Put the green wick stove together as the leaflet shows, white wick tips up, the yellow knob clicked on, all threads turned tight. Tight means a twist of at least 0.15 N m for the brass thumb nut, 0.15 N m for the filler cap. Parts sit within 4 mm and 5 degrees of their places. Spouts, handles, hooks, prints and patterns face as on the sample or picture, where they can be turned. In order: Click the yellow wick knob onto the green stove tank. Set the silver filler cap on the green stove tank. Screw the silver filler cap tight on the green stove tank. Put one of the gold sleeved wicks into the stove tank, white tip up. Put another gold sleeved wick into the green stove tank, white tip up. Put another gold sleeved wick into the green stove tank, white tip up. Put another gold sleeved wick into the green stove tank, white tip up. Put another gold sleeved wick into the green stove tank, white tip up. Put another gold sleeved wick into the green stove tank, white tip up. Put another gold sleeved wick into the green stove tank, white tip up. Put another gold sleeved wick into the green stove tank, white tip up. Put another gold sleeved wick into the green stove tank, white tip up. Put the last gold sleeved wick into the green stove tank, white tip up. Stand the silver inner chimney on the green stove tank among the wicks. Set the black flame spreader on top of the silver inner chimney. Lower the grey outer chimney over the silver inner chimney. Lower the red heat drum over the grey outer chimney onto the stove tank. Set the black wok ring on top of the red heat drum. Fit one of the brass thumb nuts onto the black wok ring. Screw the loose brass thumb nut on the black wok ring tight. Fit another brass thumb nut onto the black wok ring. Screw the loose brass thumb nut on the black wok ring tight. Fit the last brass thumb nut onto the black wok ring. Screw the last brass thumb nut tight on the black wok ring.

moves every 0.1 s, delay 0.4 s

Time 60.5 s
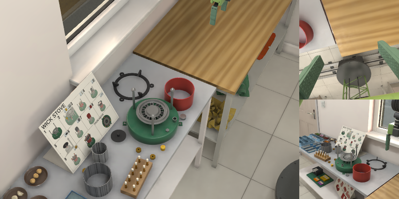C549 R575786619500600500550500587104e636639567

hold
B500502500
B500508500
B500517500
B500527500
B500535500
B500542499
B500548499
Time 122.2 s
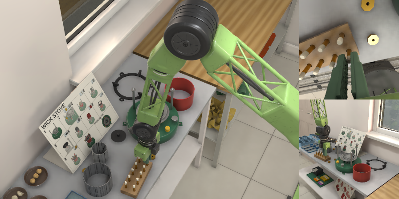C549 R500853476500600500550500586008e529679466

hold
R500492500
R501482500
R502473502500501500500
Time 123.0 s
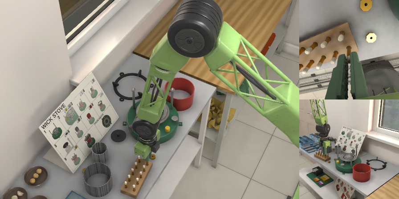C549 R501848476500600500550500586007e532676466

R528484539500507500500
R526485542500508500500
R520486544500508500500
R507486545500508500500
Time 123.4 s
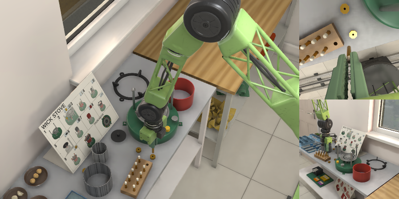C549 R507837485500600500557500582007e542666470

R494487545501509500500
R480492541501509499500
R474498535500508499500
R478506523500506500500
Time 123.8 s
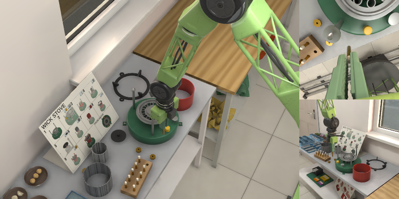C549 R517831503500600499566501575007e553660482

R488510512501504501500
R496508504
R498504501500501500500
R500499500
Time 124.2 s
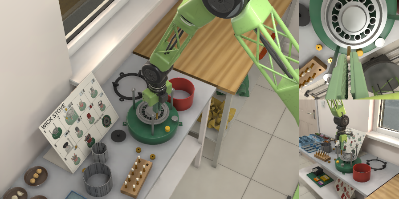C549 R508828520501600499575500566007e555663490

hold
R500501500
R500504500
R500508500
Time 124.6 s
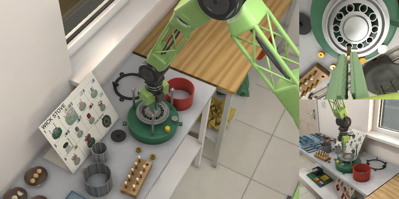C549 R506831521500600500577500564007e553666492

R500515500
R500521500
R500522500
R500520500
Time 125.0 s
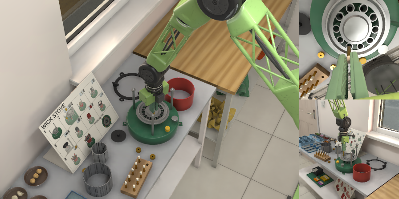C549 R506832522500600500577500564007e553666493

R500515500
R500511500
R500505500
R500503500
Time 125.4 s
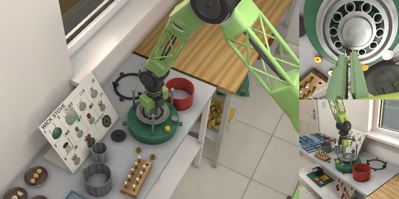C549 R507840522500600500577500564007e549671495

hold
hold
R500505500
R500506500
hold
R500507500
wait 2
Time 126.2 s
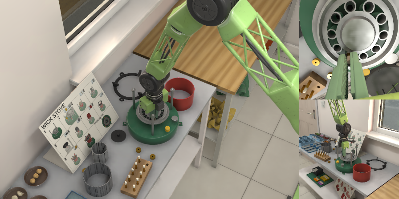C549 R507843521500600500577500564007e547674496

R500504500
R500501500500500500508
hold
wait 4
R500498500
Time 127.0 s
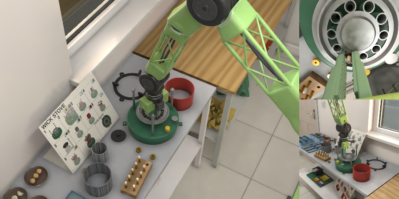C549 R507843521500600500577500564015e547674496

R499490500500499500500
R496483499500498500505
R482482494500496500500
R467488488500493500500
R461498479500491500500
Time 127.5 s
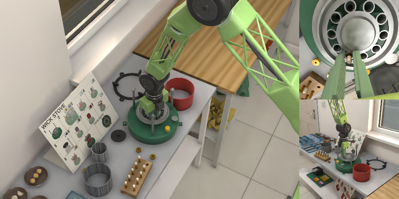C549 R507842521500600500577500564015e547674496

R464505471500491500500
R476510461500491500500
R489511453500491500500
R500510450500491500500
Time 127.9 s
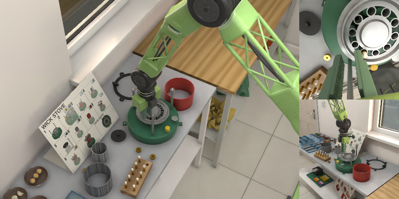C549 R497836518500600500571500570020e547671491

R505511451500492500500
R508513453500492500500
R508516458500493500500
R506517471500494500500
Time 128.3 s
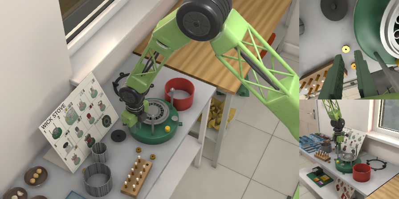C549 R489840500500600500561500579020e538674480

R503515484499496500500
R501509493499498500500
hold
hold
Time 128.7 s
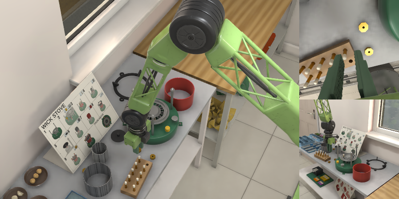C549 R492846482500600501552499585020e533675469

hold
R500505501
R501509500
R500511500
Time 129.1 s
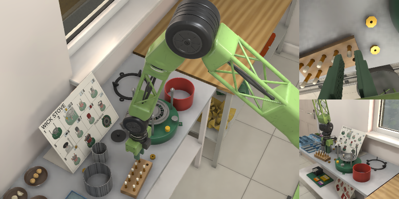C549 R492849479500600500550500587020e530677467

R500508500
R500505500
R500502500
hold
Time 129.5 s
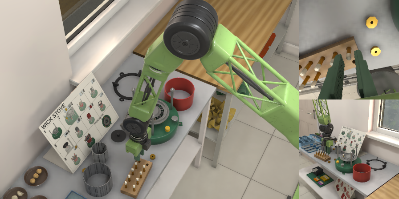C549 R493852479500600500550500587020e529679467

R500500500500500500486
hold
R500501500
hold
hold
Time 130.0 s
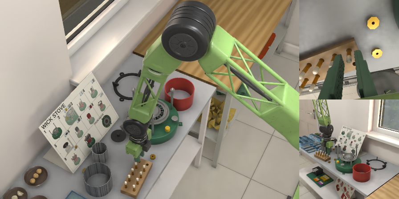C549 R493853479500600500550500587020e528681468

hold
R500501500500500500497
hold
hold
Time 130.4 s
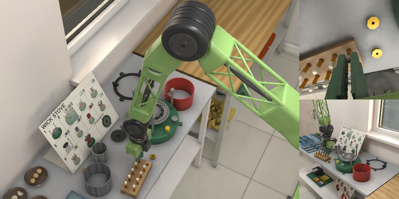C549 R493853479500600500550500587007e528681468

R500491500
R500481501
R499471503
R497468508500499500500
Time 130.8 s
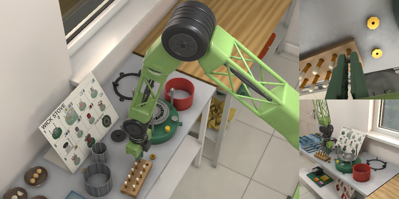C549 R493853479500600500550500587007e528681468

R492471522500498500500
R489476538500498500500
R494482548500498500500
R504483549500498500500
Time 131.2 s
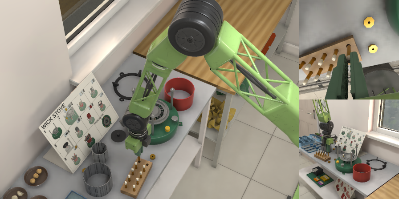C549 R492845480500600500550500587007e532675467

R513484548500498500500
R519485547500497500500
R522488545
R521493541500498500500
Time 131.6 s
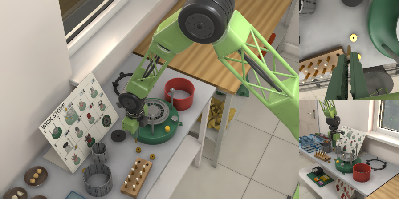C549 R490835496500600500547500588007e539670473

R515501530501498500500
R509506518501498500500
R503507508
R501503503
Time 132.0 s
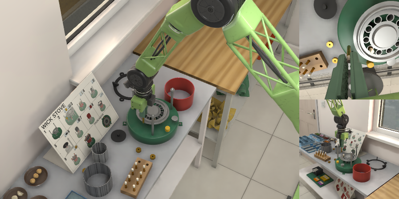C549 R497829516500600499544500590007e548667486

hold
hold
R500505500
R500509500
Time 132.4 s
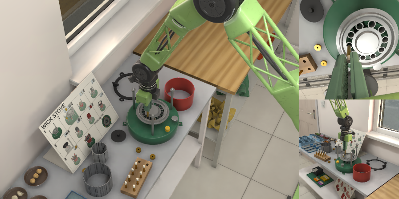C549 R501831523500600500542500591007e551668492

R500516500
R500520500
R500522500
R500521500
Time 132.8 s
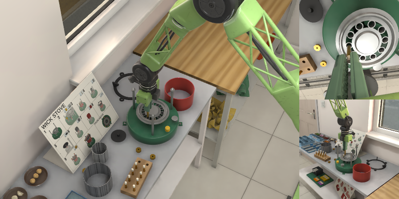C549 R501832523500600500542500591007e550668492

R500516500
R500511500
hold
hold
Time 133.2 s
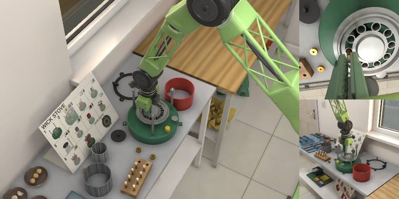C549 R501840523500600500542500591007e547673494

R500502500500500500508
R500501500
hold
R500498499
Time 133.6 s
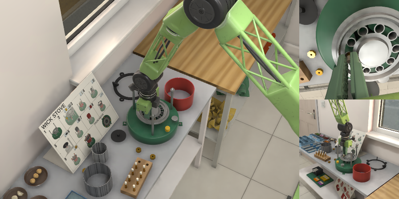C549 R501843523500600500542500591007e545676496

R499491498
R496484494500501500505
R488487479
R480495464500502500500
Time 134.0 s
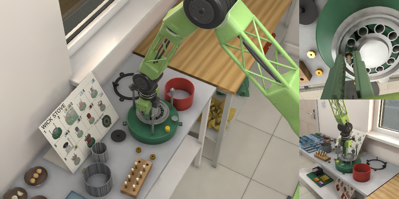C549 R501843523500600500542500591015e545676496

R481500453500502500500
R489500449500502500500
R497501446500502500500
R502502446500502500500
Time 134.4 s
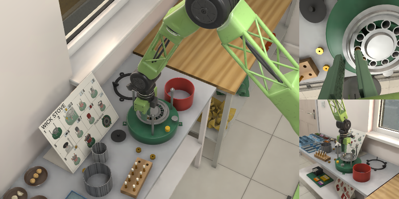C549 R497838517500600500543500590020e545673492

R505503447499502500500
R507505448499502500500
R508513453500502500500
R507520459500502500500
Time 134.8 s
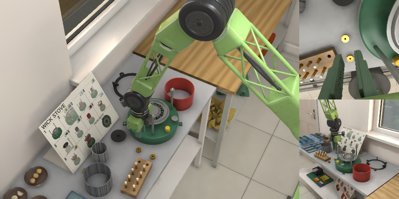C549 R494839495500600501546499589020e540671477

R504522474
R502519488499501500500
R501512497
hold
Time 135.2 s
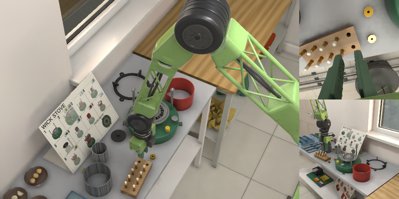C549 R497843474500600501549499587020e536670463

hold
hold
R500505500
R500509500
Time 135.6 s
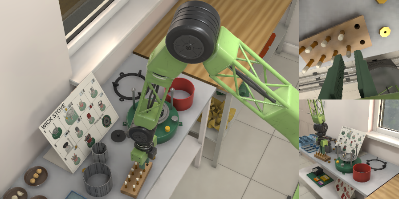C549 R498849468500600500550500587020e530675460

R499510500
R500508501
R500505500
hold
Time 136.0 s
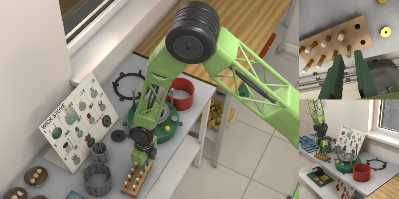C549 R498850468500600500550500587020e530676460

hold
R500500501500500500486
hold
hold
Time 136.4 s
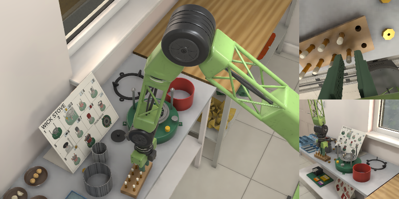C549 R497853468500600500550500587020e528679461

hold
hold
hold
R500500500500500500497
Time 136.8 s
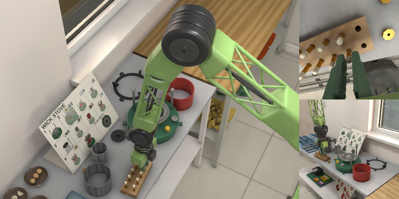C549 R497853469500600500550500587008e528679461

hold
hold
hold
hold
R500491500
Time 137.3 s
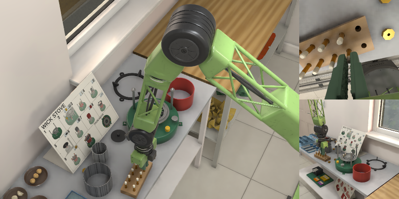C549 R497853469500600500550500587007e528679461

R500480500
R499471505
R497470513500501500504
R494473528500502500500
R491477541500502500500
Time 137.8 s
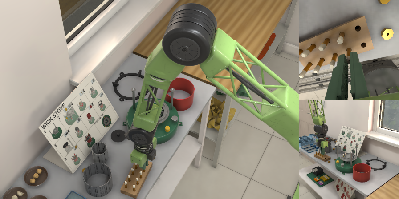C549 R497851469500600500550500587007e528678461

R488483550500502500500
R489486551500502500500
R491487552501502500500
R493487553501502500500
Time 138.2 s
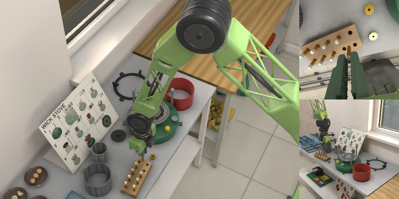C549 R495839477500600500551500586008e536669463

R498488553
R503489552500502500500
R510490549500502500500
R516494545500502500500
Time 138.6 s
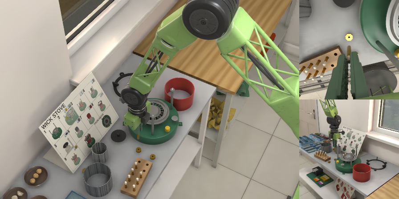C549 R491832499500600500554500584007e542668475

R514504531501502500500
R508511517
R503509506
hold
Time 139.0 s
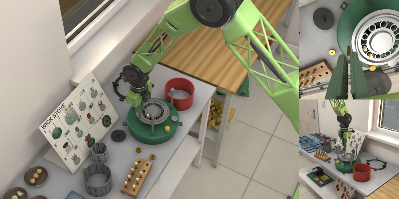C549 R493828520500600499556500583007e548668488

hold
hold
R500505500
R500509500
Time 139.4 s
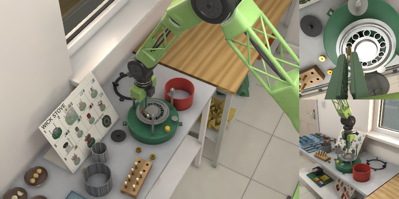C549 R496831527500600500557500582007e549670494

R499517500
R500521499
R500522500
R500520500
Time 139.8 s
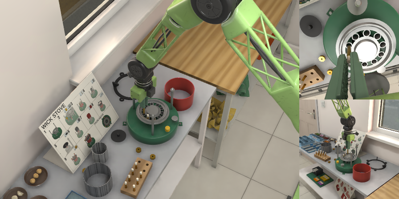C549 R496832527500600500557500582007e549671494

R500516500
R500512500
R500506500
hold
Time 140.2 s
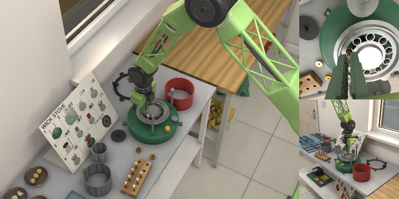C549 R496840527500600500557500582007e546676496

hold
R500502500500500500510
R500501500500500500508
hold
R500498499
